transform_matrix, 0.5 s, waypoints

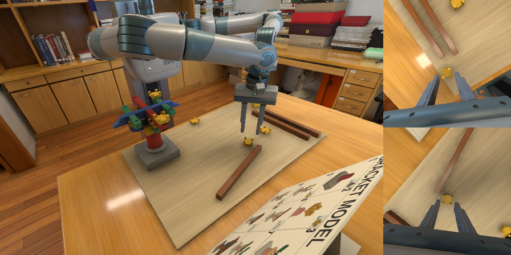R 663 63 821, -1 0 -100, -82 -57 1, 42. L 487 319 822, 0 -1 -100, -43 -90 1, 46. Base. Camera 1012 -413 1223, -70 45 -56, 58 81 -7
right matrix: 0.568 -0.823 -0.006 0.663 -0.823 -0.568 -0.003 0.063 0.000 0.006 -1.000 0.821; gripper: 0.042
left matrix: 0.903 -0.429 -0.005 0.487 -0.429 -0.903 -0.008 0.319 -0.001 0.009 -1.000 0.822; gripper: 0.046
base: 0.000 0.000 0.000

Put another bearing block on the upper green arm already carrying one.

right matrix: 0.570 -0.822 0.002 0.663 -0.822 -0.570 0.000 0.063 0.001 -0.001 -1.000 0.797
left matrix: 0.908 -0.419 -0.002 0.488 -0.419 -0.908 -0.005 0.324 0.001 0.006 -1.000 0.797
